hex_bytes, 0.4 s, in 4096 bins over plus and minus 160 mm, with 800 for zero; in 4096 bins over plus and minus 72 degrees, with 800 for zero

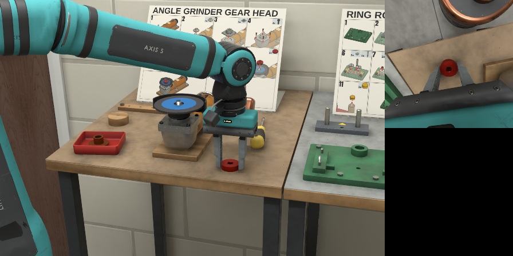R 69 518 1063, 0 100 0, -96 0 30, 40. Camera 532, -1 38 93, 100 3 0

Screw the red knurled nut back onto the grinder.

7FF7FD702800800800BA7
